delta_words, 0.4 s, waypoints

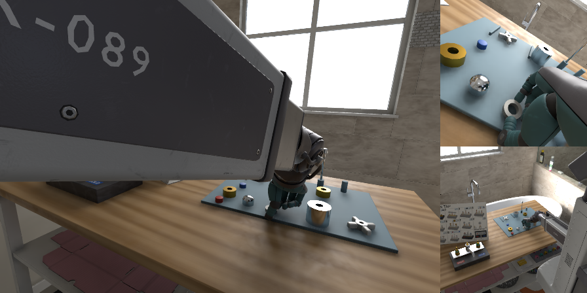R 134 268 470, -16 98 9, 47 0 89, 10, tips 17 27 104, 18 68 105, 6 36 86, -9 31 78, -18 32 70. Base. Camera 273, 1 22 98, 100 -3 0

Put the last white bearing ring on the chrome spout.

R left 1 up 8 away 1 tipaway 0 close 10t501504498i500496498m500497493r500498493l502499493 B500500500
